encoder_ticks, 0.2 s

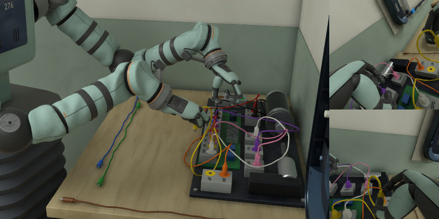R joints 54 10 -46 81 36 -73 111, 560 109 1003, 13 61 -78, 98 -21 0, 3, tips 17 26 91, 16 47 92, 5 38 53. L joints 35 25 4 86 71 -92 24, 584 254 998, 4 -27 -96, -96 26 -12, 11, tips 14 -22 90, 14 -56 92, 6 -36 62. Torso joints 330. Base. Camera 896 -853 1484, -37 84 -40, 91 41 1
2668,2158,1522,2970,2460,1213,3313,3,17,26,91,16,47,92,5,38,53,2450,2332,2099,3022,2858,1000,2319,11,14,-22,90,14,-56,92,6,-36,62,330,0,0,2048

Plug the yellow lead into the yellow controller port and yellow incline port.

2643,2152,1520,2872,2372,1406,3293,0,19,42,82,18,33,83,5,38,53,2510,2294,2093,2901,2836,1115,2190,12,14,-22,91,14,-57,92,6,-36,62,330,0,0,2048
